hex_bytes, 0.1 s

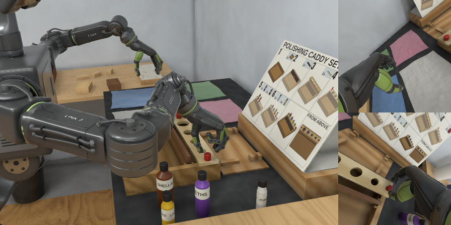R 89 481 881, -1 100 0, 98 1 19, 31, tips 15 25 124, 24 71 125, 6 70 125, -10 40 66, -21 39 60. L -106 401 1405, 0 100 0, -98 -1 -21, 65, tips 15 -7 124, 21 -87 125, 4 -87 125, -13 -87 122, -28 -90 109. Base. Camera 591, -2 39 92, 100 5 0

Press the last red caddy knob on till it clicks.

8097F980A800800800A9A800800800800800800800800800800800800800800800800800800800800800522800800800800800800800800800800800800800800800800800800
